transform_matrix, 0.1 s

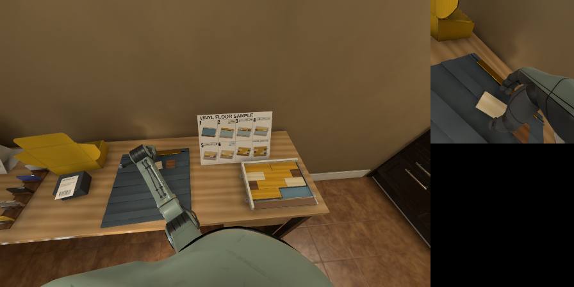R 442 572 919, 1 1 -100, 76 65 1, 78, tips 19 8 149, 30 105 150, 8 105 150, -13 48 80. Base. Head 23 49. Camera 102 31 1683, 61 26 -75, 39 -92 0
matrix: -0.650 0.760 0.009 0.442 0.760 0.650 0.010 0.572 0.002 0.014 -1.000 0.919; gripper: 0.078; thumb: 0.019 0.008 0.149; index: 0.030 0.105 0.150; middle: 0.008 0.105 0.150; ring: -0.013 0.048 0.080
base: 0.000 0.000 0.000
head: 0.398 0.848

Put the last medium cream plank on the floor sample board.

matrix: -0.654 0.757 0.005 0.442 0.757 0.654 0.009 0.572 0.003 0.010 -1.000 0.915; gripper: 0.076; thumb: 0.019 0.010 0.149; index: 0.030 0.103 0.150; middle: 0.008 0.103 0.150; ring: -0.013 0.049 0.079
